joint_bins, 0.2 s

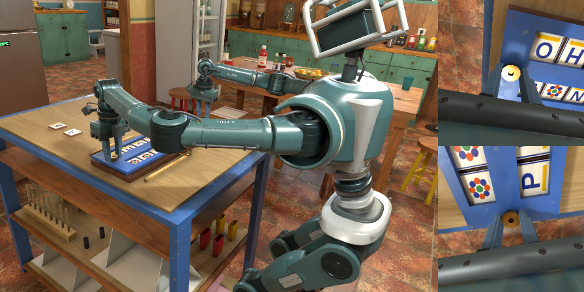R joints 83 11 -69 52 -108 101 121, 601 -98 72, 1 -1 -100, 99 13 1, 27. L joints 90 46 -86 61 -92 94 -165, 575 381 73, 0 0 -100, 1 -100 0, 29. Torso joints 336. Base. Camera -190 925 557, 51 -74 -43, -81 -59 7

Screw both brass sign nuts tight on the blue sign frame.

122 126 142 128 114 133 206 41 128 128 128 128 128 128 128 42 129 128 128 128
